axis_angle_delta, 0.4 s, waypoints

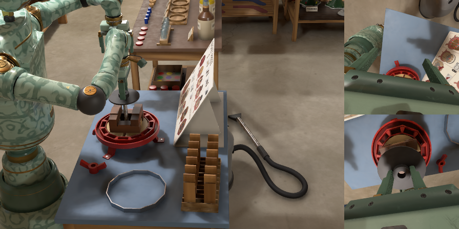R 443 -53 1015, 0 0 -100, -12 -99 0, 40. L 407 243 1056, 0 0 -100, 99 -11 0, 110. Base. Camera 602 -1648 1915, 1 85 -53, 100 -4 -4

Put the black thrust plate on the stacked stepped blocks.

right position: 0.0 0.0 -1.0; rotation: -0.17 -0.99 0.00 0.4; gripper: 2.9
left position: 0.0 0.0 0.0; rotation: -0.93 -0.16 0.32 0.1
